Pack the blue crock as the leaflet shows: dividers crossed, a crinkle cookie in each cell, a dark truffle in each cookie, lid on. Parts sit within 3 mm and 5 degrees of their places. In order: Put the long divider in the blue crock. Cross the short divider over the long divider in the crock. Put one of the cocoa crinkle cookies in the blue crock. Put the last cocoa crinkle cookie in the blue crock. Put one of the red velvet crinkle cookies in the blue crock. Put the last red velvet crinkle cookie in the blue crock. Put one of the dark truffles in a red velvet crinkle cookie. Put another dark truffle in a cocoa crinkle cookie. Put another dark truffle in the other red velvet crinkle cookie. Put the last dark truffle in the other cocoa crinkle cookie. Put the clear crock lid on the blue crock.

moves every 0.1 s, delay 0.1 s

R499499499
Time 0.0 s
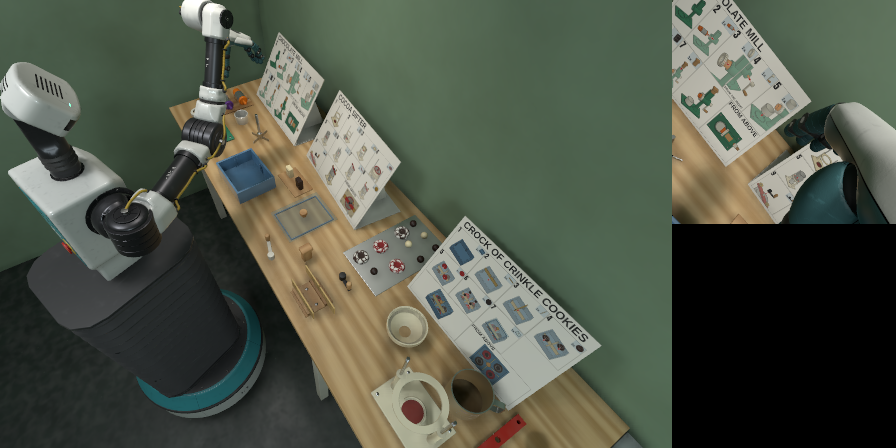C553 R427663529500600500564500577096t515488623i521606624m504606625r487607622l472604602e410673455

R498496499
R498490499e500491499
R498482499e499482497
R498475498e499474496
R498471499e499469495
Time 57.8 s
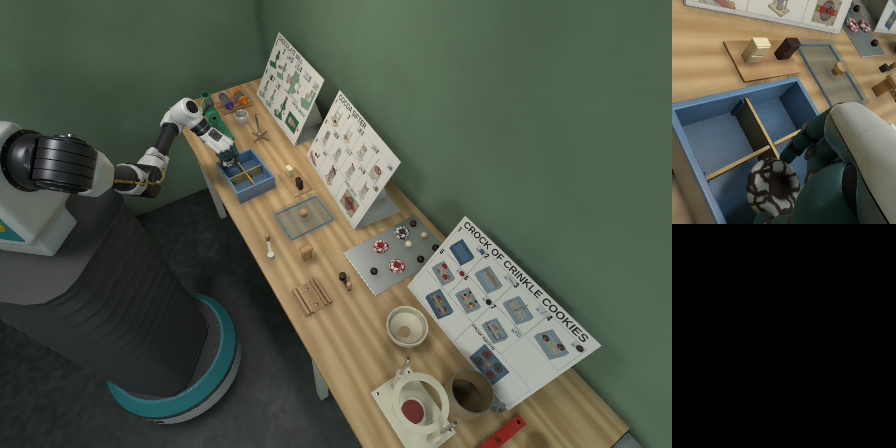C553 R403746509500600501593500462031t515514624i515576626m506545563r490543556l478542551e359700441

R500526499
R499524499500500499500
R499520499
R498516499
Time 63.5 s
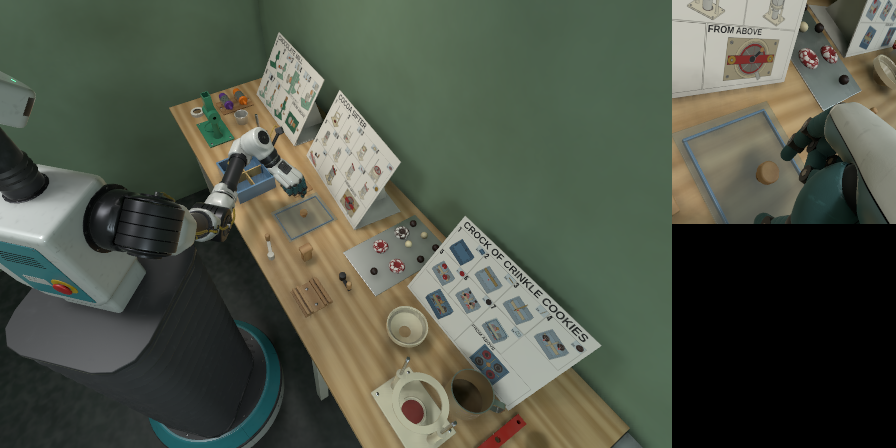C553 R469742465501600501589500455033t515513624i515580626m506544574r490540566l478539559e420700400

B497492498
hold
hold
R499499500
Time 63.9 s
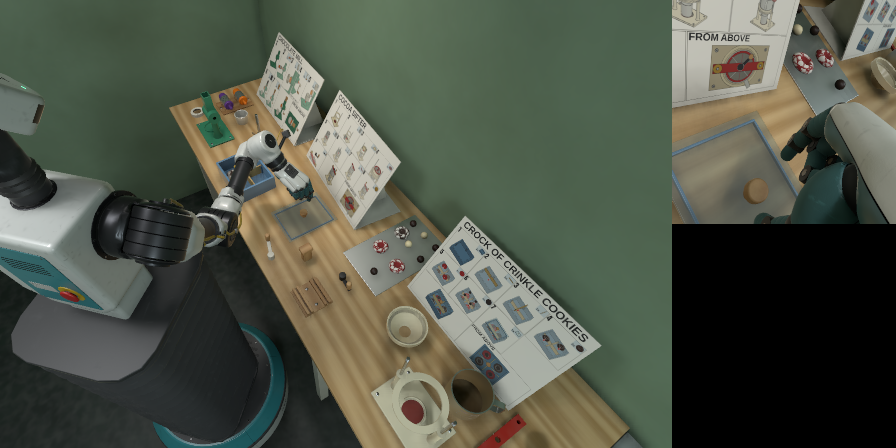C553 R472742462501600501589499454033t515513624i515580626m506544574r490540566l478539559e421700398

hold
hold
R504487497500498500500t500496500i500504500
R510475496500495500500
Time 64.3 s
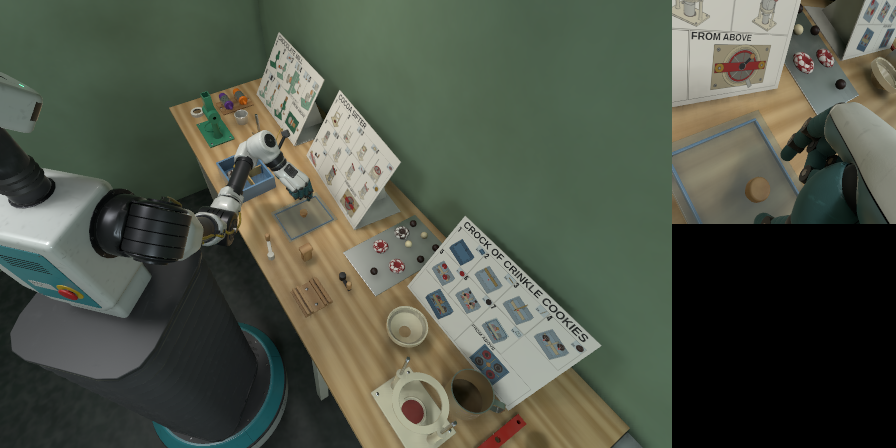C553 R471742463501600501589499454033t515513624i515580626m506544574r490540566l478539559e422700398

R522467492500492500500
R533468487500490500500
R542470482500488500500
R547474480500486500500
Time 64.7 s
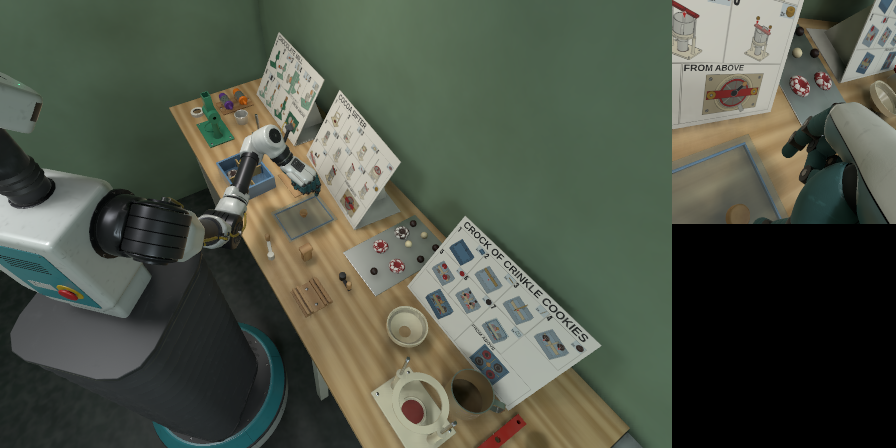C553 R479732460501600501593500463039t515510624i515584626m506544574r490540566l478539559e426702396

R550478478500484499500
R551481477500482499500
R547485479500480499500
R544487482500480500500
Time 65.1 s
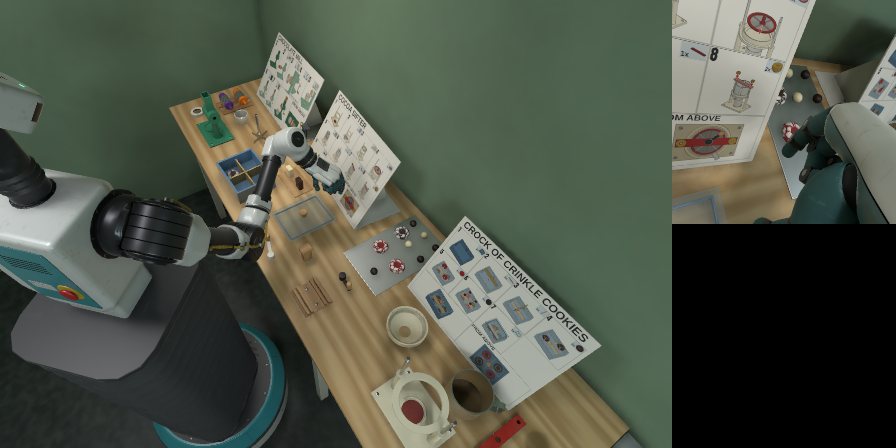C553 R499724452501600501599499483039t515510624i515584626m506544574r490540566l478539559e442705388

R541489485500480500500
R539490488500480500500
R537492491500480499500
R535493493500480499500
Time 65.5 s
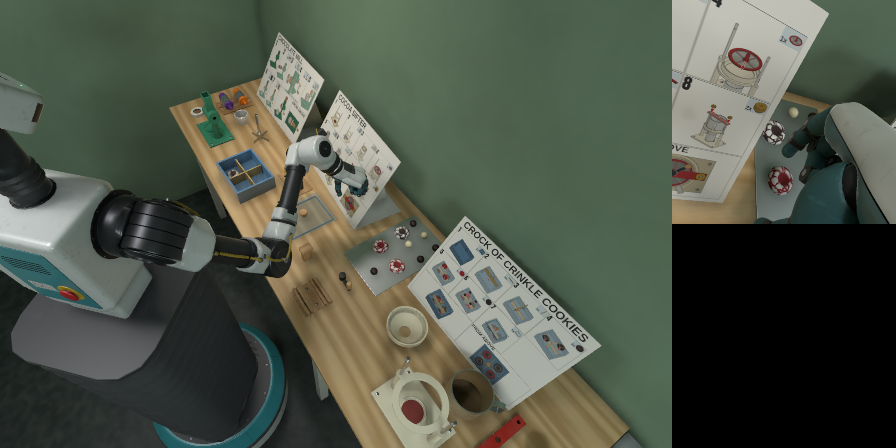C553 R516720445500600501599500511039t515510624i515584626m506544574r490540566l478539559e459704375

R533494494500480500500
R531494495500480500500
R530495496500480500500
R529496498501480500500
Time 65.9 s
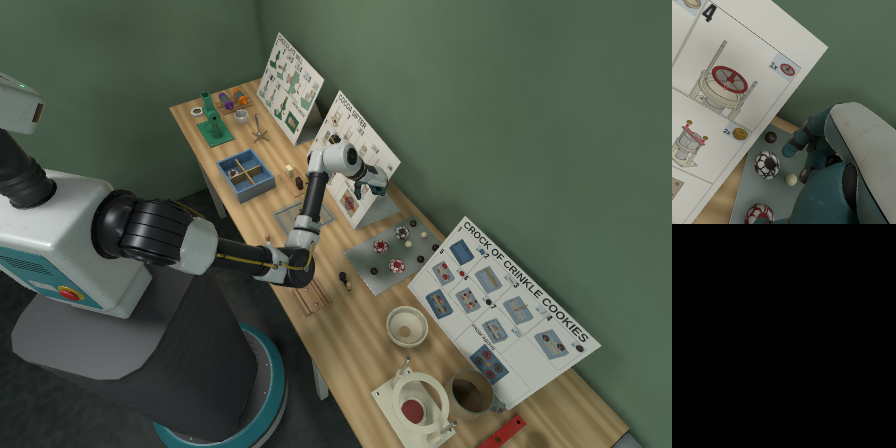C553 R530718443500600500593500538039t515510624i515584626m506544574r490540566l478539559e474697365

R529496498501480500500
R528496498500479500500
R527496498500479500500
R527496498501480500500
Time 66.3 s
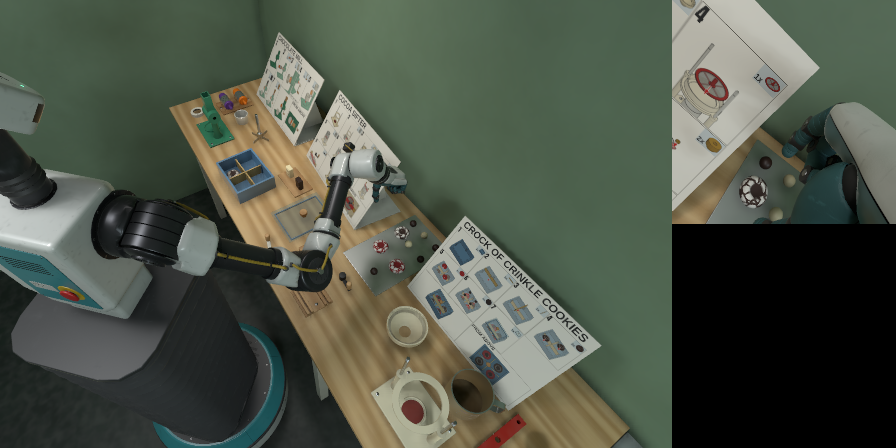C553 R542718442500600500578500562039t515510624i515584626m506544574r490540566l478539559e484689359

R527497498501480500500
R526498497500480499500
R524497498500481499500
R522497498500483500500
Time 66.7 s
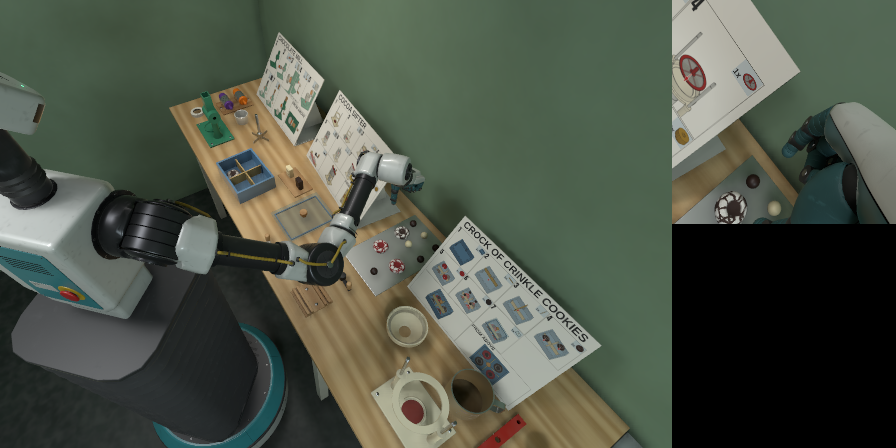C553 R553717441499600500558501581039t515510624i515584626m506544574r490540566l478539559e489682360

R513497499501489500500
R504498499
R499498499500499499500
R498498498
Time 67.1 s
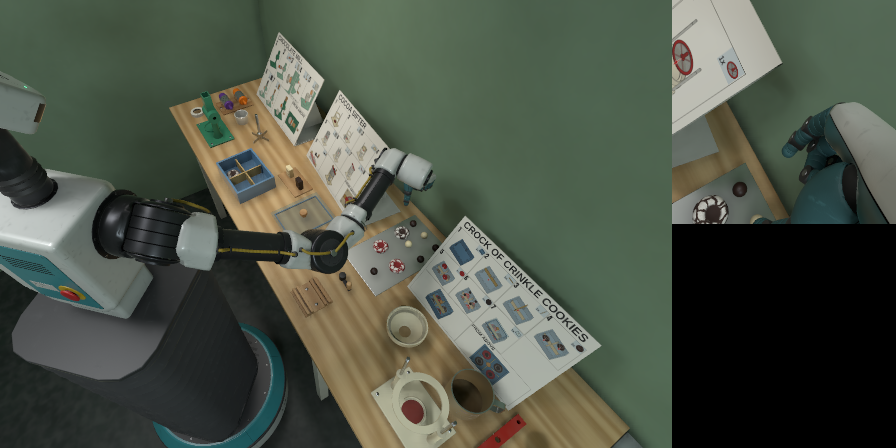C553 R559717441499600500544500590039t515510624i515584626m506544574r490540566l478539559e491677364

hold
R498500499
R499504499e500505502
R498512499e501513502
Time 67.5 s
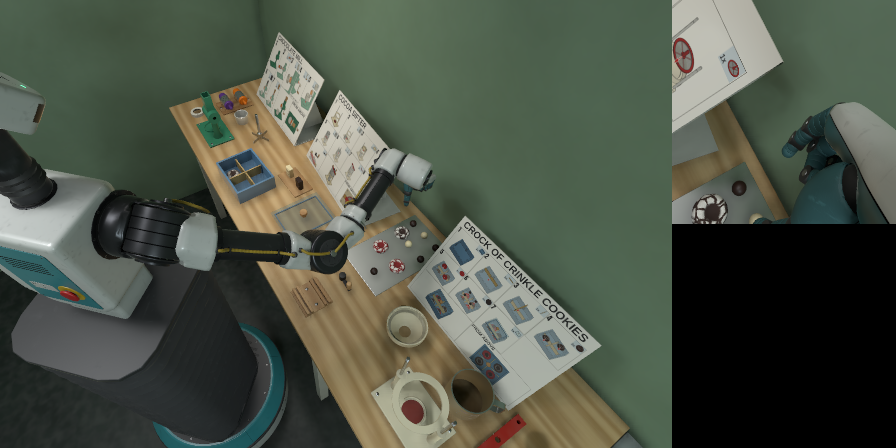C553 R559717441500600500544500590039t515510624i515584626m506544574r490540566l478539559e491678364

R498520499e501521501
R498525499e501524501
R499525500e501524502
R499523500e501523501
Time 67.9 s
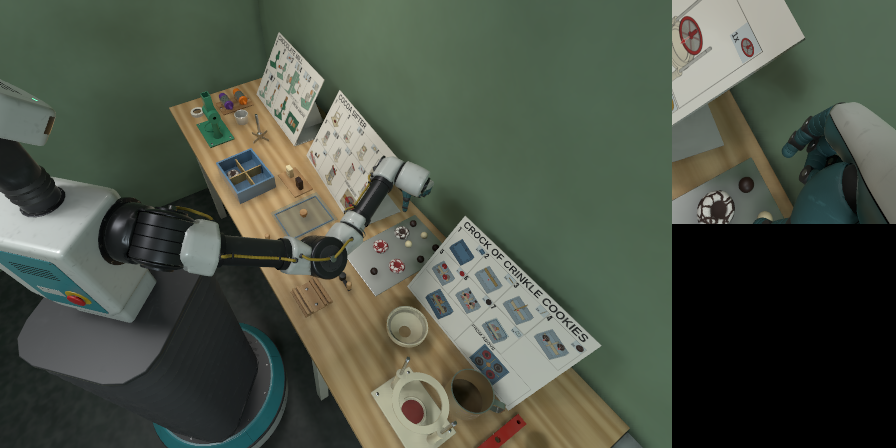C553 R559727441500600500544501590039t515510624i515584626m506544574r490540566l478539559e491687364

R498520500e502522501
R498519499e502521500
R498518499e502520500
R499519499e502520500
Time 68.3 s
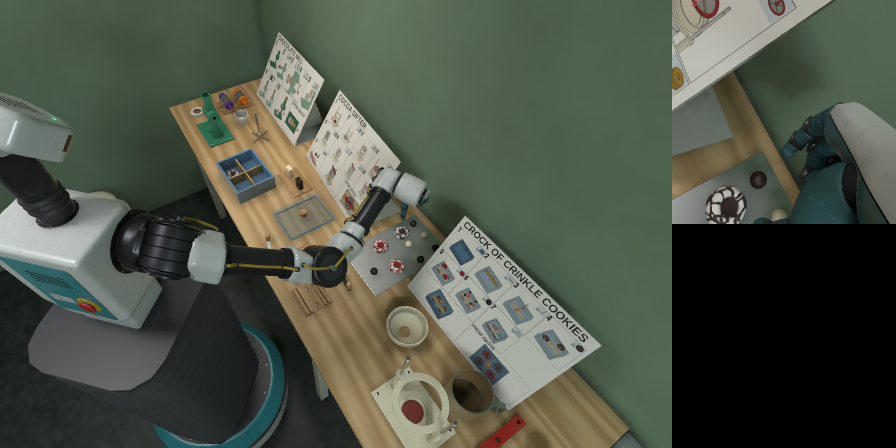C553 R559735441500600500544500590039t515510624i515584626m506544574r490540566l478539559e491694364

R499518499e503520500
R498519499e503521500
R498518499e503520499
R498518498e503520499
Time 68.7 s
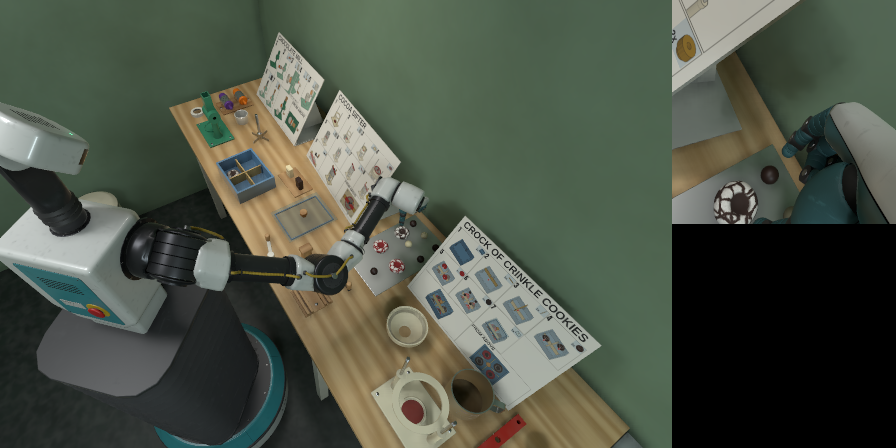C553 R559743441500600500544500590039t515510624i515584626m506544574r490540566l478539559e492702363

R499516499e503519499
R499516499e504519499
R499513499e505518498
R498506499e505513497
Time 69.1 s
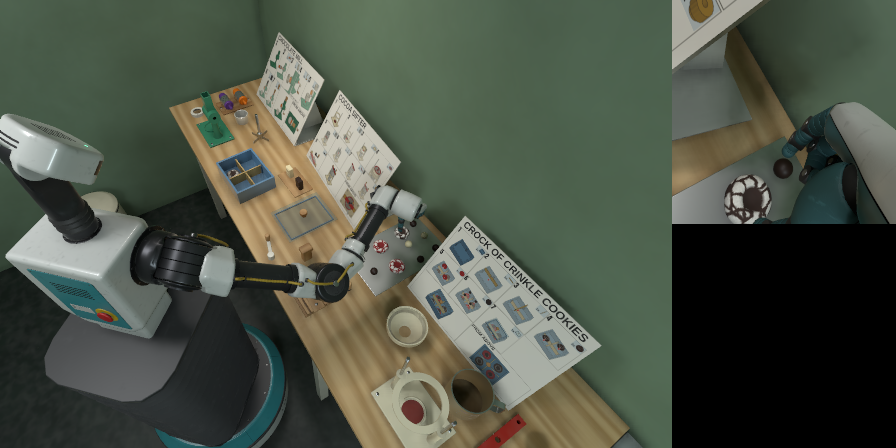C553 R559751441500600500544500590039t515510624i515584626m506544574r490540566l478539559e493710362

R498500499
hold
hold
hold
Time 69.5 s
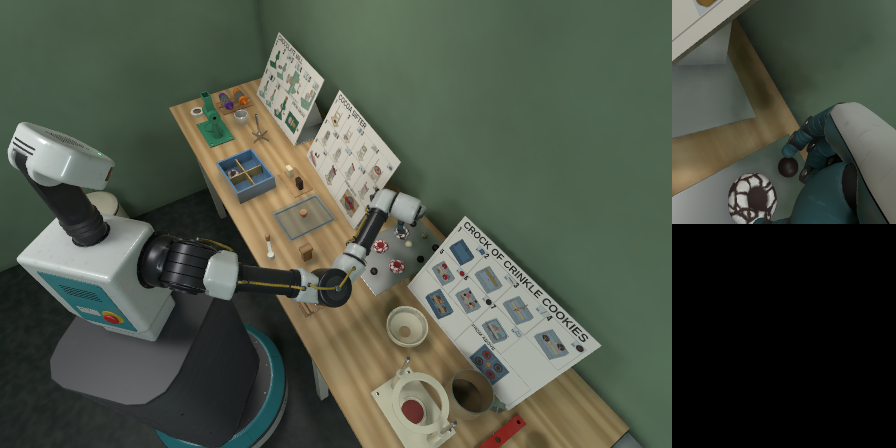C553 R559753441500600500544500590039t515510624i515584626m506544574r490540566l478539559e495713360

hold
R500509497501500500500
R500518495502500499500
R499523495
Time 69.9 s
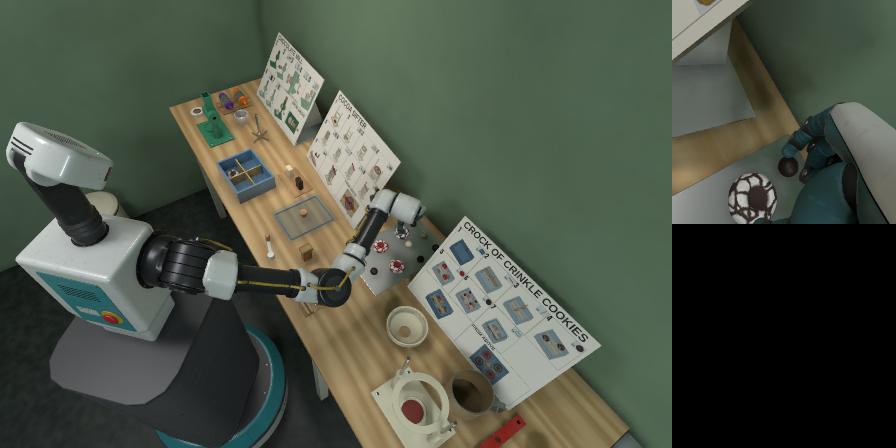C553 R559755440500600501544500590039t515510624i515584626m506544574r490540566l478539559e494714359

R498521498
R498516499
R498510500
R499503499
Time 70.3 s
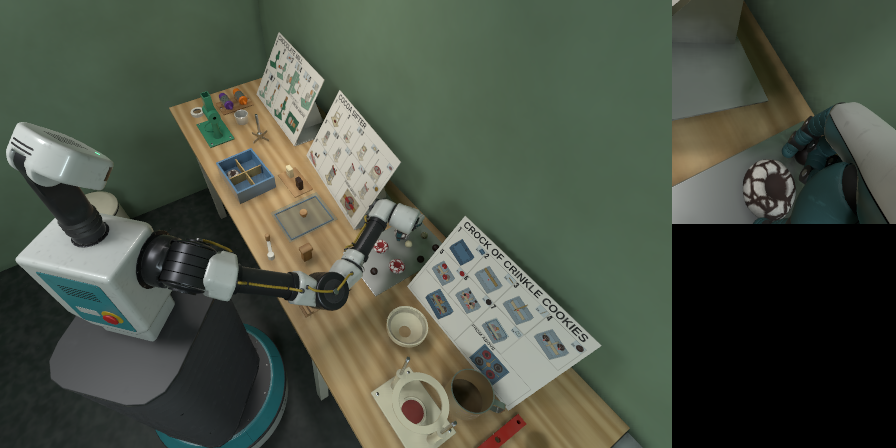C553 R559763440500600502544498590039t515510624i515584626m506544574r490540566l478539559e493717360

hold
hold
hold
Rt500506500i500496500
hold
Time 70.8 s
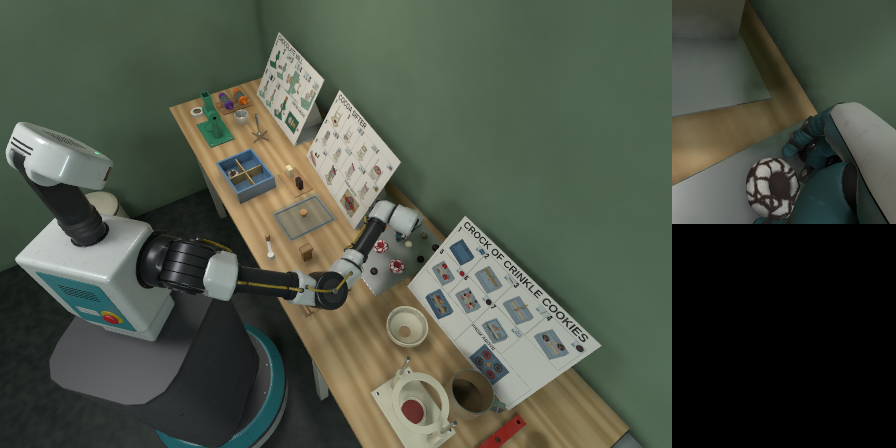C553 R559764440500600501544499590038t515510624i515583626m506544574r490540566l478539559e492717360

Ri500496500
Rt500504500i500495500
Rt500504500i500495500
Ri500498500
Rt500503500i501497500
Rt500508499i501492499m500500497r500501498l501500498
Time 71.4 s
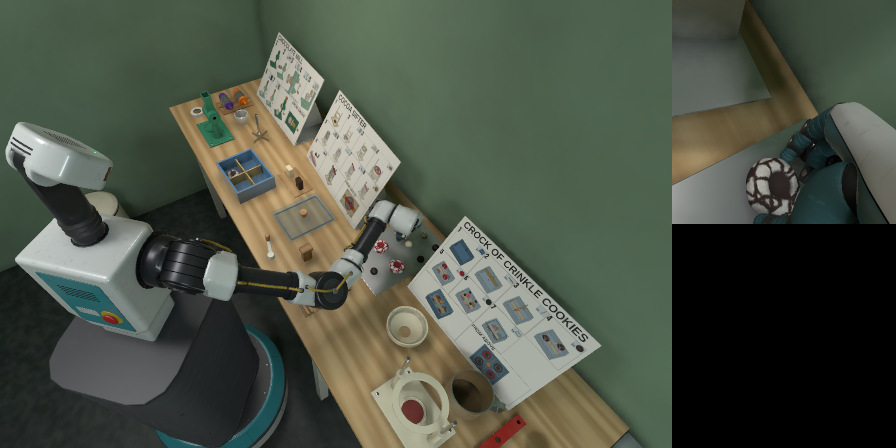C553 R559764440500600501544499590033t515513625i515578626m506544574r490540566l478539559e492717360

R499495500t500509499i501491499r500500497
R498486500t500511499i500490499m500500497r500500497l501501497
R498475499500497499500m500500497r500500497
R498467498500492499500t501510499m500500497r500500497l500500498
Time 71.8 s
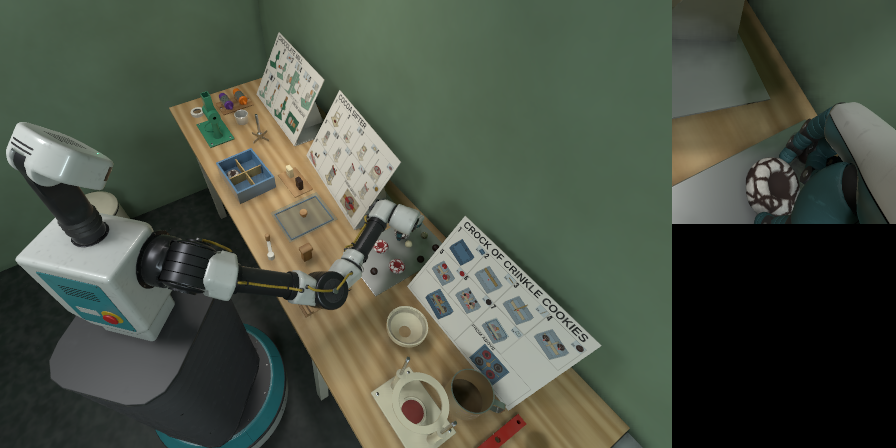C553 R559762440500600501544499590031t515514624i515576626m506544571r490540563l479540557e493716360

R496463498500487500500i501490498m500500497r500500497l500500498
R493462498500483500500
R489464497500480500500m500500497r500501497l500501498
R486465495500479500500
